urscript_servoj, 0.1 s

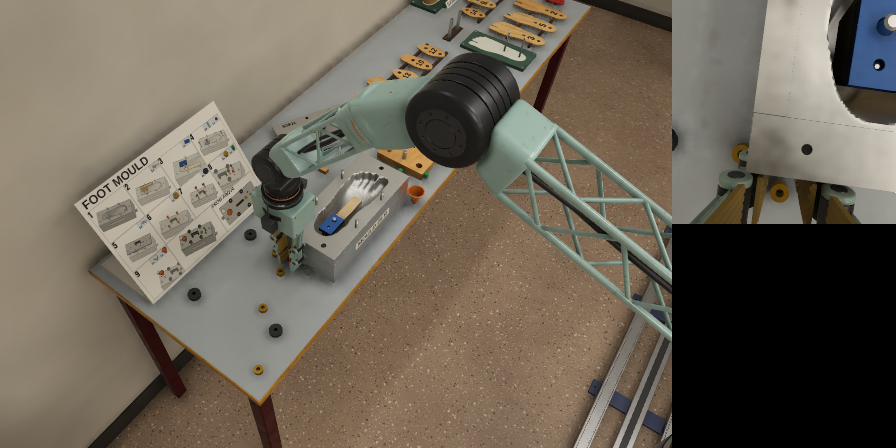R joints 1 66 72 0 43 89, 994 -10 27, 0 0 -100, -100 0 0, 26. Torso joints 204. Base. Camera 427 577 1187, 36 -50 -79, -81 -59 1
servoj([0.0109, 1.1453, 1.2482, 0.0036, 0.7467, 1.5602])
rq_move(218)
set_torso([0.204])
set_base([0.000, 0.000, 0.0000])

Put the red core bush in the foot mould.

rq_move(238)
set_base([0.000, 0.000, -0.0003])
